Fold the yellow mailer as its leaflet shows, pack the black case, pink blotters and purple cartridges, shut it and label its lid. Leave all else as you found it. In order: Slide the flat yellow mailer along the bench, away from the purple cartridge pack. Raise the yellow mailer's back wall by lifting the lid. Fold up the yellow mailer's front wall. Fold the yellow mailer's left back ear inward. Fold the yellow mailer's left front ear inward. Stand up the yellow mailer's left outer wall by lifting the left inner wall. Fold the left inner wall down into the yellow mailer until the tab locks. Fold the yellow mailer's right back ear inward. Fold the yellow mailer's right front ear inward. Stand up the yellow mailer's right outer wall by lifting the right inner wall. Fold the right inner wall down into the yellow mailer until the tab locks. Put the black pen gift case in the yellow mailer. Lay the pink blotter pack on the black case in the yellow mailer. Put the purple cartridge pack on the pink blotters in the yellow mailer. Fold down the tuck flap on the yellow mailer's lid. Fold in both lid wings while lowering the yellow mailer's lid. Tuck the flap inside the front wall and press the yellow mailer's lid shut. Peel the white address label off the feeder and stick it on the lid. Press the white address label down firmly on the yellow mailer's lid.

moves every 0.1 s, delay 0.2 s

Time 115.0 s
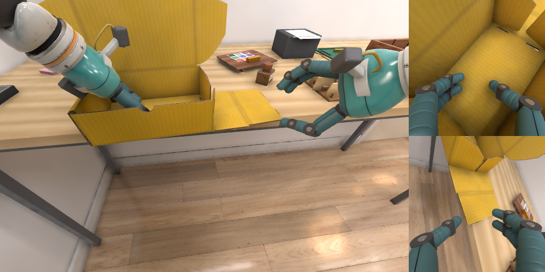C544 R539543319450565557508438578055t500464645i512535647m488535647e620520232 L465550323529586542574509433045t500530644i512470647m488466646e431536236 E492544

R498527500
R498518501 Li500499500
R498509506
R497504511 Lt500500501i500501500m500504500
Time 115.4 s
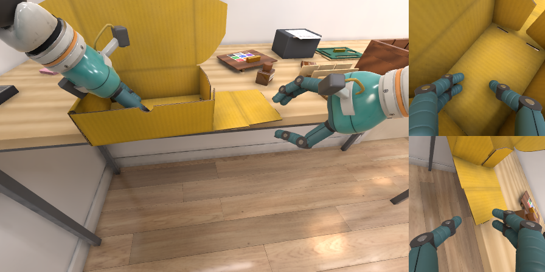C544 R539552319450564558509437577055t500464645i512535647m488535647e617523229 L465550323528586543574509433046t500530644i512469646m488466646e431536236 E492544

R496501519
R496501523
R497501516
hold
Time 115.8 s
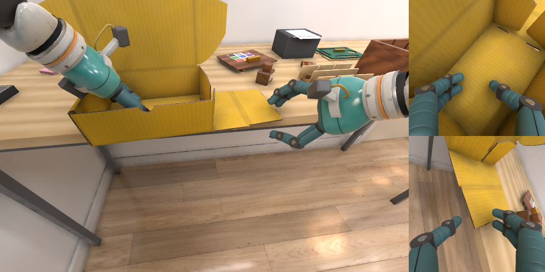C544 R537553324450564558509437577055t500464645i512535647m488535647e615524235 L465550323528586543574509433045t500530644i512469646m488466646e431536236 E492544

hold
hold
R500490505
R499479508t500498500i500502500m500502500
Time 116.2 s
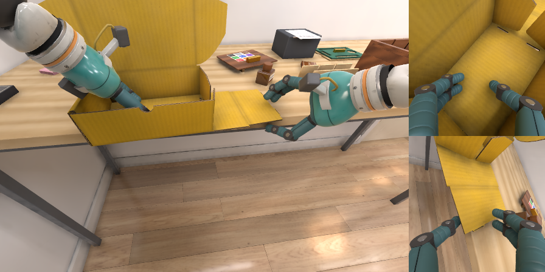C544 R537553326450564558509437577055t500464645i512535647m488535647e614524236 L465550323528586543574509433045t500530644i512470646m488466646e431536236 E492544

R499476507498501502500
R499480506496503505500
R499482505495505507500
R500484504493506508500t500498500i500503500m500503500
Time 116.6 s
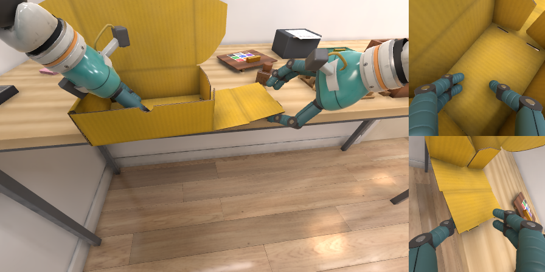C544 R537544328449564557513440579059t500461645i512537647m488537647e615522240 L465550323528586543574509433045t500530644i512470646m488466646e431536236 E492544

R499484504492506508500
R497485504492506508500i500503500
R495485504492506508500
R494486504491507508500
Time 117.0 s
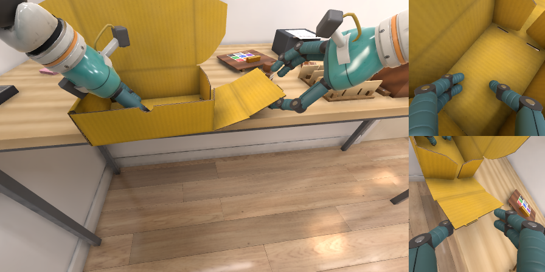C544 R536537329447564555526451583064t500458646i512539647m488539646e614522243 L465550323528586543574509433045t500530644i512470646m488466646e431536236 E492544

R493487505491507509500
R493488505491506509500t500499500i500502500m500503500
R491489504490506509500
R489489504490507509500i500502500m500502500
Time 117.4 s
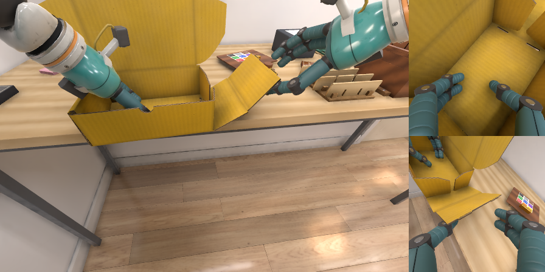C544 R534531330443564552539466585066t500457645i512540647m488540646e611522247 L465550323528586543574509433045t500530644i512470646m488466646e431536236 E492544

R487490503490507509500
R486491503490507508500
R485493503489508508500
R484496504489508508500t500499500i500501500m500501500
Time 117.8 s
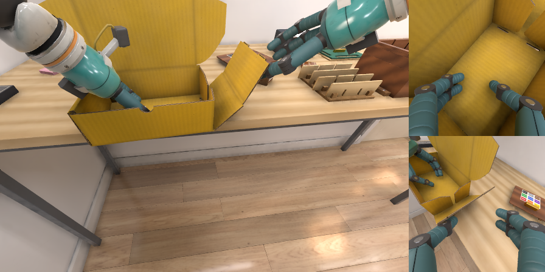C544 R529526331440564549551484584068t500457645i512542647m488542646e606524252 L465550323528586543574509433045t500530644i512470646m488466646e431536236 E492544

R484499504489509508500
R483501503489510508500i500501500
R482501503489510508500m500501500
R481502503488510508500t500498500
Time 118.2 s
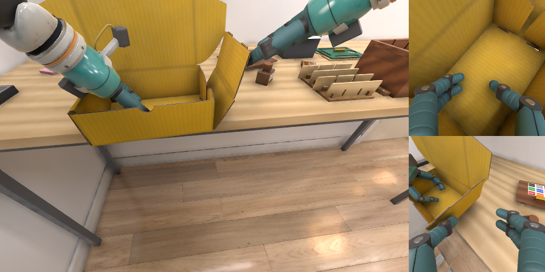C544 R522524331439564546563504578069t500457645i512542647m488542646e598526255 L465550323528586543574509433045t500530644i512470646m488466646e431536236 E492544

R482503503488510508500
R484503502489510509500t500501500i500499500m500499500
R486504501491509509500t500505500i500496500m500496500
R488504500492508509500t500508500i500494500m500494500
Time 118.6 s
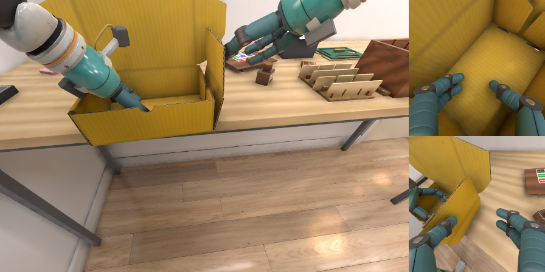C544 R515525332437564544571525565069t500456645i512542647m488543646e590530257 L465550323528586543574509433045t500530644i512470646m488466646e431536236 E492544

R489505500491507510500t500499500i500499500m500499500
R490506500491506511500i500502500m500502500
R491507500492506510500t500494500
R490508500493506509500t500495500
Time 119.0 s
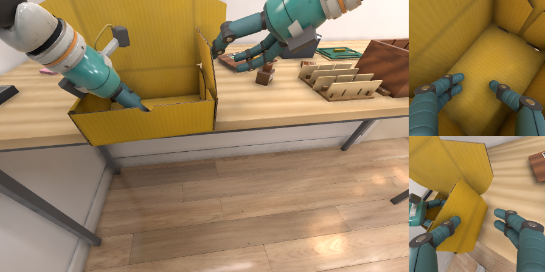C544 R510526331432560543572543554062t500460645i512539647m488540646e584533254 L465550323528586543574509433045t500530644i512470646m488466646e431536236 E492544

R489508500493507507500
R488509501493507506500t500496500
R487510501493507504500
R486511502493507503500t500496501
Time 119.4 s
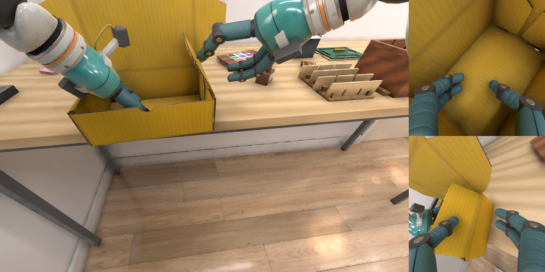C544 R506529330430556544571557541066t500458645i512541647m488541646e578537251 L465550323528586543574509433045t500530644i512470646m488466646e431536236 E492544

R485512503494507502500t500497501
R485513504495505500500t500503500i500496500m500496500
R486512504497504496500t500504500
R488510504500504491500m500496500
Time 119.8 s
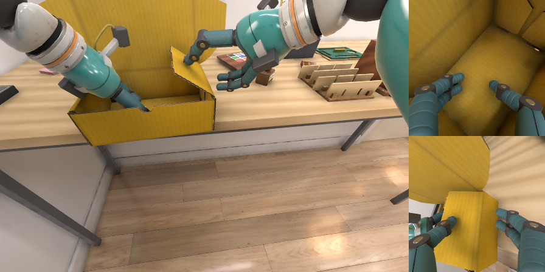C544 R500533331432558545572563530069t500455646i512541647m488541646e571538249 L465550323528586543574509433045t500530644i512470646m488466646e431536236 E492544

R489509505501504487500t500505500
R491509506501505484500i500497500m500497500
R493508507501505482500t500513499i500490499m500491499
R496508507502503480500t500521496i500483497m500483497
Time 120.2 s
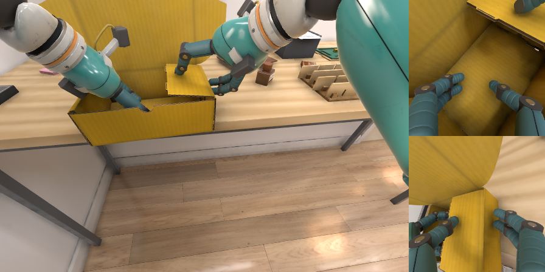C544 R496537332445568549583549525060t500460645i512537647m488537647e566537253 L465550323528586543574509433045t500530644i512470646m488466646e431536236 E492544

R497508508502502480500t500517497i500487498m500486498
R497507507501501481500t500512498i500490499m500485498
R497505505501500488500t500508499i500491499m500488499e495492514
R497504504500500496500t500505499i500492499m500490499
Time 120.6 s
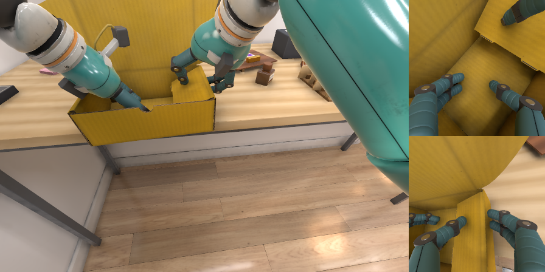C544 R495540335468579553595523523035t500475643i512525645m488528645e561533261 L465550323528586543574509433045t500530644i512470646m488466646e431536236 E492544

Rt500501501i500496500m500494500
R497502503t500499501i500499500m500497500
R497503503500499500500t500497501i500500501m500498500
R496505504500499494500t500497501
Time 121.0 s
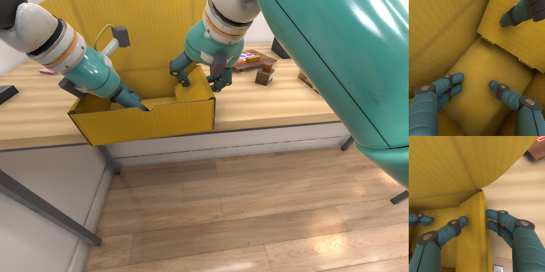C544 R496540335472580553596519522032t500475644i512523645m488526646e561532263 L465550323528586543574509433045t500530644i512470646m488466646e431536236 E492544

R496506506501500488500m500498500
R497506506501500486500i500497499m500496499
R498506506501499486500t500502500i500496499
R499507506501500488500t500503499
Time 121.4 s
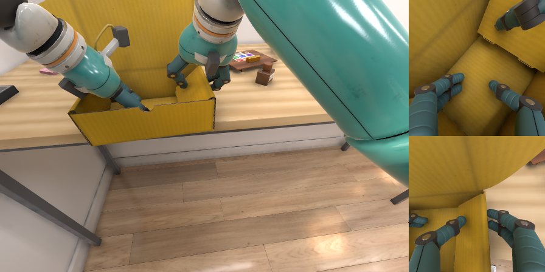C544 R495541336483582555597505522036t500472645i512525646m488526646e558530266 L465550323528586543574509433045t500530644i512470646m488466646e431536236 E492544

R499507506500500490500t500506499i500494499m500495500
R499509505500501492500t500511498i500490498m500492499
R499511504500502494500t500512497i500488497m500491498
R499512503500502497500i500488497m500491498
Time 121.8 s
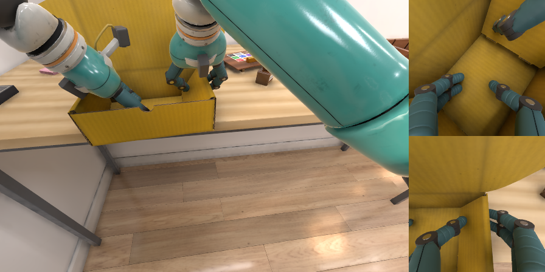C544 R495543338497583556597490521029t500476644i512522646m488522646e555527270 L465550323528586543574509433045t500530644i512470646m488466646e431536236 E492544

R499511502499502498500t500505499i500488497
R498510502t500502501m500493499
R499511502499500501500t500500501i500492498m500494499e503501499
R500511502t500500501i500494499m500495499e505502499 L498517500
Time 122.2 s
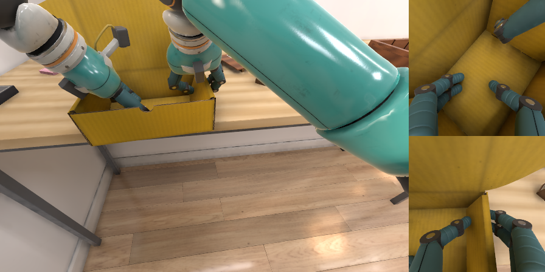C544 R496545339502582557597486518021t500482643i512520645m488519645e553527270 L465550323528586543574509433045t500530644i512470646m488466646e431536236 E492544

R501510501498500502500t500500501i500495499m500497499
R501510501498500502500t500499501m500497500
R502508502498500503500t500503499i500492498
R503506502498500505500t500512496i500487496m500491497
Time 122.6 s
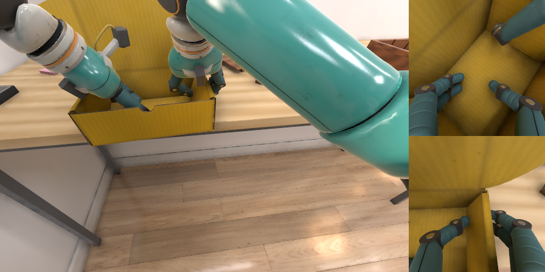C544 R496547339499583556598489518024t500478645i512520646m488519646e555527269 L465550323529586543574509433045t500530644i512470646m488466646e431536236 E492544

R504505502498500509500t500521491i500482493m500484494
R505504503497500513500
R505503502496500517500t500521491i500483494m500485495
R504502502495500519500i500485495m500487496
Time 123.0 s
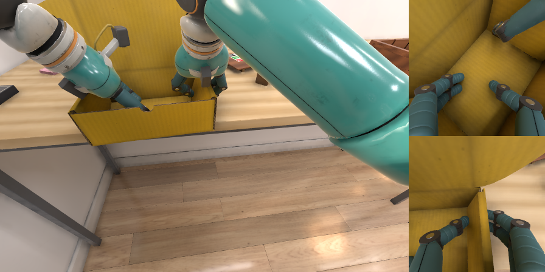C544 R497547339489583554598501518019t500479644i512515644m488516645e558530266 L465550323529586543574509433045t500530644i512470646m488466646e431536236 E492544

R503502502496499519500t500520492m500488496e514508487
R502501501497499516500i500489496m500487496
R500500500498500511500i500489497m500486496
R499500500499500506500t500514494
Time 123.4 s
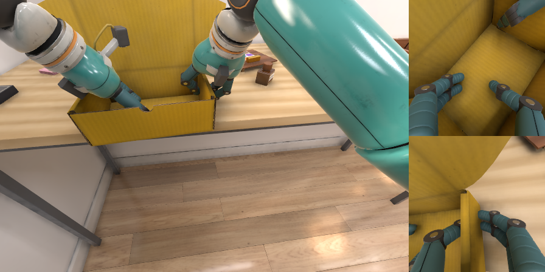C544 R498547339469581550595526518005t500488642i512508642m488512643e563533261 L465550323529586543574509433045t500530644i512470646m488466646e431536236 E492544

Rt500516493m500486495
R498500500m500486495
hold
hold
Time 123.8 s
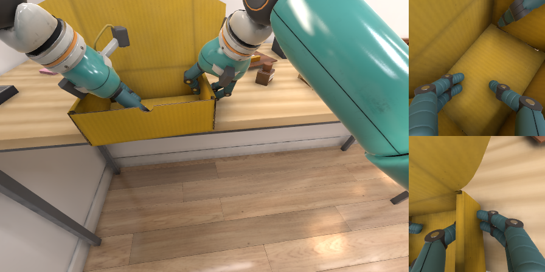C544 R499547339465580550594530518005t500487643i512507643m488511644e564533260 L465550323529586543574509433045t500530644i512470646m488466646e431536236 E492544

R496499499505501497500t500511495i500494498m500490497
R495499498510502493500t500508497i500497499m500493498
R494499498512503493500t500505498i500498499m500495499
R494499498513502494500t500503499i500498499m500496499
R495499498513501494500t500501499i500498499m500497499
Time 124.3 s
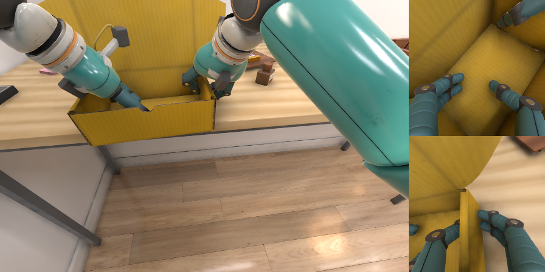C544 R498547339474576559597519518006t500488644i512509645m488512645e563535258 L465550323529586543574509433045t500530644i512470646m488466646e431536236 E492544

R495500499512501495500t500499500m500497499
R496501500512500496500t500498501m500496499
R496502500511500497500i500497499e505503493
R496501500507500498500t500500499i500499500m500497500
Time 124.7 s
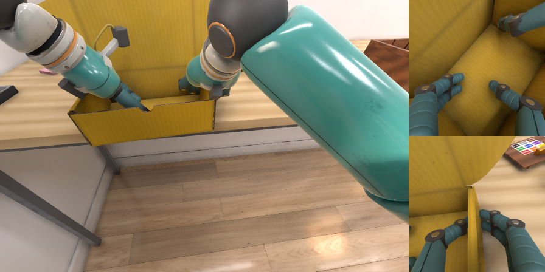C544 R498547338481566573598508518009t500487644i512511645m488513645e564537254 L465550323529586543574509433045t500530644i512470646m488466646e431536236 E492544

Rt500502499i500497499m500496499
R497503500m500496499
Ri500497499
hold
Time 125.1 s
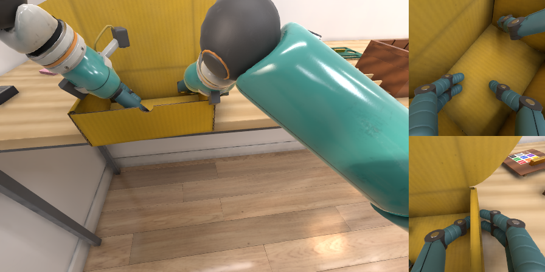C544 R498546338483563576598505519008t500487643i512512646m488513646e565537254 L465551323529586543574509433045t500530644i512470646m488466646e430536236 E492544

Rt500502500i500496499m500495499 L498514500
R497502500501500501500t500507497i500492497m500492497 L497501501499498501500
R498501500500500501500t500510496i500490496m500489496 L496486502501497500500
L495471502504497499500
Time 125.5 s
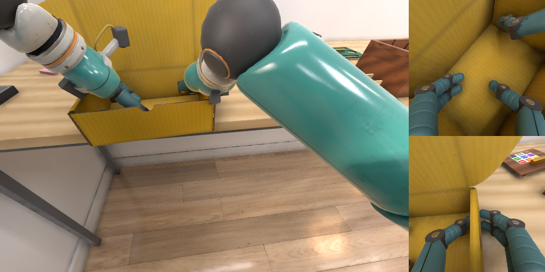C544 R498546338482563576598505519006t500488643i512511645m488512646e565537254 L465550323528586542574509433045t500530644i512470646m488467646e431536236 E492544

R500500500501500501500t500510496 L494463500505497498500t500506501i500495501m500495501
Rt500506498i500495499m500494498 L491466497505498497500t500509501i500492501m500492501
R500501500 L487469495505499497500i500493500
L480470493506500496500t500504500m500496500
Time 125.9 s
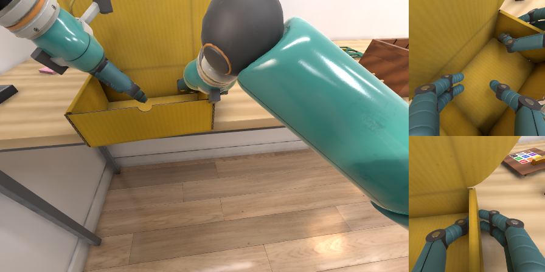C544 R497546338482563576598506519005t500488643i512510645m488511646e565537254 L462536323528583549577511437052t500535645i512466647m488466647e430535239 E492544

L477472492507500495500
L485484494
L495496498
L500502500500500500500
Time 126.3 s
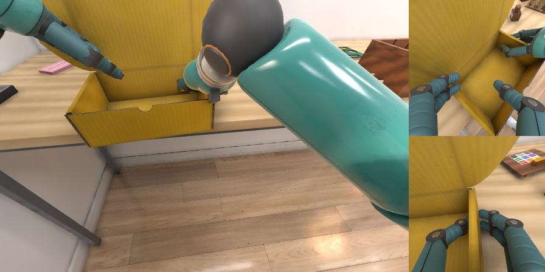C544 R497546338482563576598506519006t500488644i512510646m488511646e565537254 L454524320532576556578512438060t500539646i512462646m488462647e426534238 E492544

hold
hold
hold
hold
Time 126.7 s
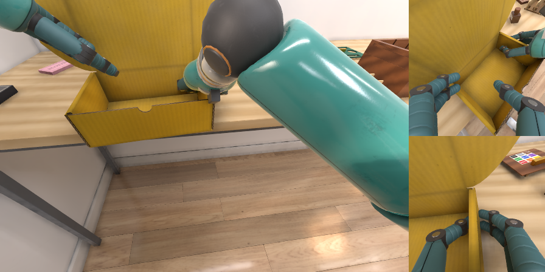C544 R497546338482563576598506519006t500488644i512510646m488511646e565537254 L454525320532576556578512439060t500539646i512462646m488462647e426534238 E492544

R501502499
R501502498 L500502500
hold
L500502500
hold
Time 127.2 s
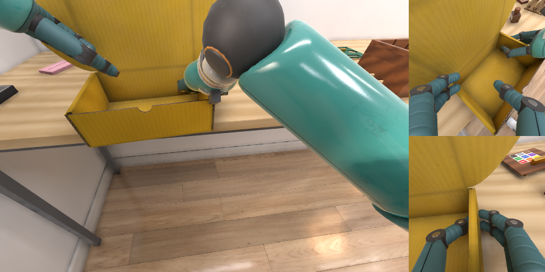C544 R498546338482563576598506519006t500488644i512510646m488511646e565537253 L454525320532576556578512439060t500539646i512462646m488462647e426534238 E492544

hold
R499501503
R497501509500501500500
R496501517500502500500
R494501522500503500500
